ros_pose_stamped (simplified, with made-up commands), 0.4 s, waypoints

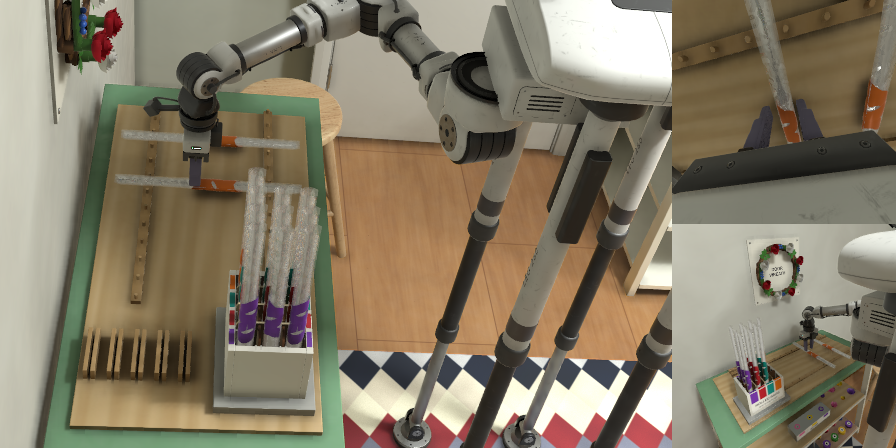R 693 -176 58, 0 0 -100, -1 -100 0, 34. Base. Camera 688 1304 1366, -13 -71 -69, -99 6 13
pose: {position: {x: 0.6932, y: -0.1761, z: 0.0583}, orientation: {x: -1.000, y: 0.003, z: 0.000, w: 0.000}}
gripper: {position: 0.0345}
base: {forward: 0.0000, left: 0.0000, turn_left: 0.000}

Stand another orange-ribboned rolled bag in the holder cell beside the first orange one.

pose: {position: {x: 0.6933, y: -0.1754, z: 0.0276}, orientation: {x: -1.000, y: 0.004, z: -0.001, w: 0.000}}
base: {forward: -0.0001, left: -0.0001, turn_left: 0.000}
